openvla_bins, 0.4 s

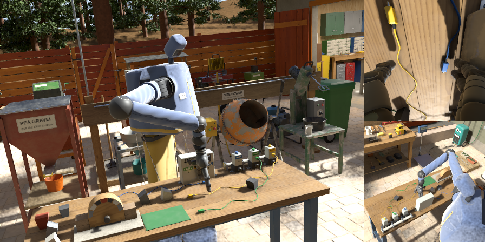R 135 351 1815, 15 95 26, -15 -24 96, 142, tips 0 -83 177, 15 81 178, -15 81 178. Base. Camera 852, -9 -96 -25

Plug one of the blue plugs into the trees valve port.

128 136 130 128 128 128 220 128 134 129 128 123 129 128 123 129 128 128 128
